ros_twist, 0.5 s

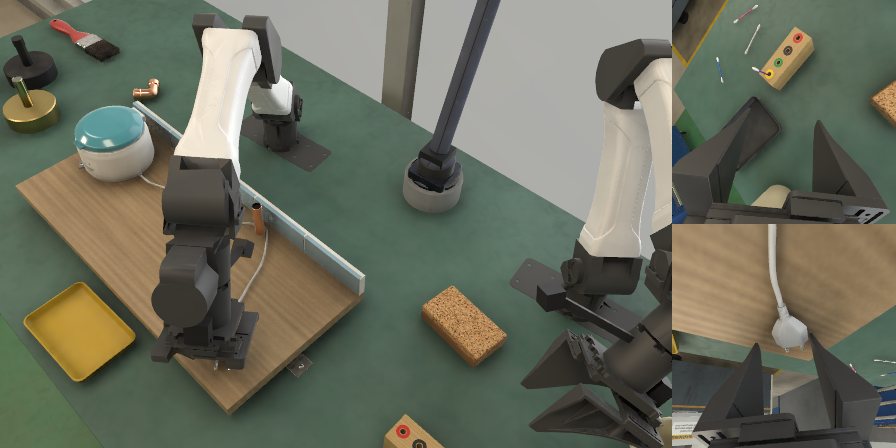R 476 -39 15, 33 18 -93, -55 83 -4, 58. L 312 323 76, 59 -27 -76, -79 -41 -46, 75. Camera 698 335 734, -52 -41 -75, -62 78 0

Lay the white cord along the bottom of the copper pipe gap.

right_twist: {linear: {x: 0.022, y: 0.016, z: 0.102}, angular: {x: 0.07, y: -0.09, z: 0.00}}
right_gripper: {position: 0.065}
left_twist: {linear: {x: 0.000, y: 0.000, z: 0.000}, angular: {x: 0.00, y: 0.00, z: 0.00}}
left_gripper: {position: 0.075}
